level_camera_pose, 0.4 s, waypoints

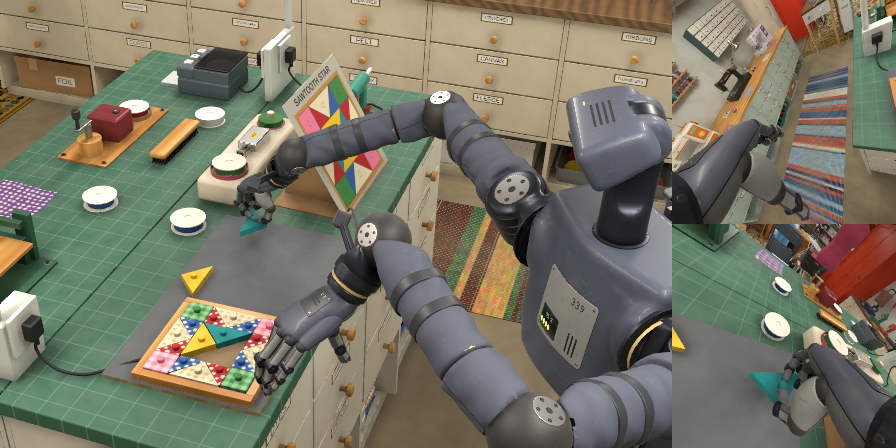R -164 1149 1727, 0 100 1, -77 -1 64, 2, tips 18 34 106, 20 58 108, 7 44 68, -9 40 61, -21 40 54. L -35 893 984, 0 100 0, 94 0 35, 96, tips 15 12 123, 21 -106 124, 4 -106 125, -13 -107 122, -28 -104 102. Camera 2064, 1 56 83, 100 -1 0
R459787682500600501423499564002t500500500i500500500m500500500r500500500l500500500 L491723496500600500594500535096t500500500i500500500m500500500r500500500l500500500

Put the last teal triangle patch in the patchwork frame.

R455784656500600500404500529000t501508496i501491495m500500496r499501497l500501497
